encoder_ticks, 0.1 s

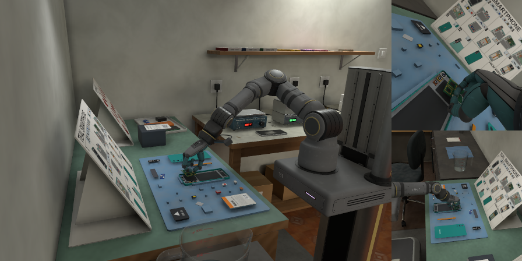R joints 83 61 80 117 -95 33 43, 513 -92 24, 6 3 -100, 100 6 7, 0, tips 14 30 91, 16 45 91, 6 37 57. Torso joints 522. Base. Camera 804 749 452, -32 -90 -30, -94 33 1
2993,2747,2956,3385,970,2427,2532,0,14,30,91,16,45,91,6,37,57,522,0,0,2048

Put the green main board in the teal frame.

2979,2718,2945,3427,867,2442,2723,0,15,33,89,16,44,90,5,37,58,522,0,0,2048
